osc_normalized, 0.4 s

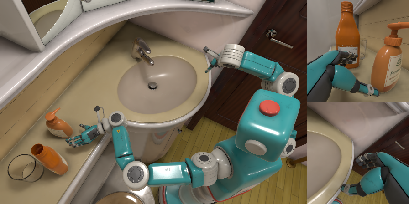R 386 -1 1059, 14 27 -95, 60 -78 -14, 48, tips 9 2 82, 14 60 83, 2 60 83, -8 61 80, -18 60 71. L 321 535 920, 47 74 -48, 72 -63 -28, 63, tips 10 8 81, 13 -70 82, 3 -70 82, -8 -70 80, -19 -69 68. Camera 6 412 1630, 44 -24 -87, -31 -94 10

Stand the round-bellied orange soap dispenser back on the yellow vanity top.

[0.000, 0.000, 0.000, 0.000, 0.000, 0.000, -0.53, 0.000, 0.000, 0.000, 0.000, 0.000, 0.000, 0.000, 0.000, 0.000, 0.000, 0.000, 0.000, 0.000, 0.000, 0.000, -0.174, -0.075, 0.125, 0.000, 0.000, 0.000, -1.00, 0.000, 0.000, 0.000, 0.000, 0.000, 0.000, 0.000, 0.000, 0.000, 0.000, 0.000, 0.000, 0.000, 0.000, 0.000]
